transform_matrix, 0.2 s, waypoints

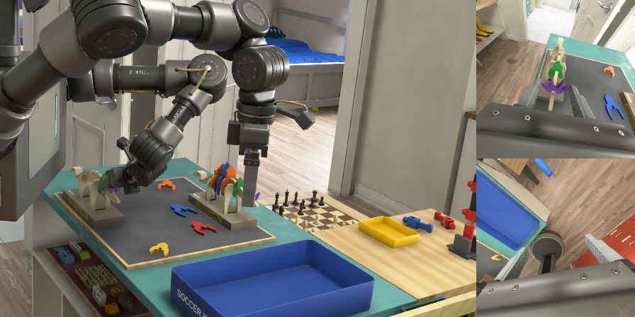R 566 -263 1164, 0 0 -100, 0 -100 0, 110. L 218 369 912, -50 71 -50, 82 57 0, 55. Camera 548 -1401 1577, 0 95 -30, 100 3 9
right matrix: 1.000 0.000 -0.001 0.566 0.000 -1.000 -0.001 -0.263 -0.001 0.001 -1.000 1.164; gripper: 0.110
left matrix: -0.284 0.819 -0.499 0.218 0.409 0.574 0.710 0.369 0.867 -0.003 -0.497 0.912; gripper: 0.055

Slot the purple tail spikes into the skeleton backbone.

right matrix: 1.000 0.000 0.000 0.566 0.000 -1.000 0.000 -0.264 0.000 0.000 -1.000 1.164
left matrix: -0.283 0.819 -0.499 0.218 0.412 0.574 0.708 0.367 0.866 -0.006 -0.500 0.912; gripper: 0.044
